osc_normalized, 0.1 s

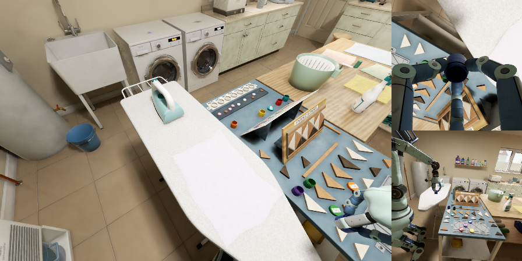R 300 0 263, 0 0 -100, 26 96 0, 28, tips 0 -23 145, 19 11 145, -19 11 145. Base. Camera 38 257 665, 51 38 -77, 60 -80 0

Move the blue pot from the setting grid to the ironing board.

[0.000, 0.000, 0.000, 0.000, 0.000, 0.000, 0.81, 0.000, 0.000, 0.000, 0.000, 0.000, 0.000, 0.000, 0.000, 0.000, 0.022, 0.062, 0.014]
